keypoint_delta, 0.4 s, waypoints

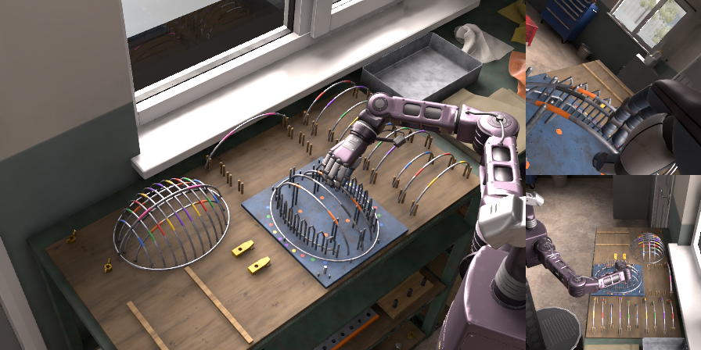R 215 1155 1058, -23 93 -29, -63 -37 -69, 17, tips 12 25 104, 18 55 105, 3 54 105, -10 54 102, -23 56 92. Base. Camera 1269, 2 73 68, 100 -3 0

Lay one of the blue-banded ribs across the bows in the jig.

R501456500502503503496499497t500500500i500500500m500499500r500500500l500500500 B500500500
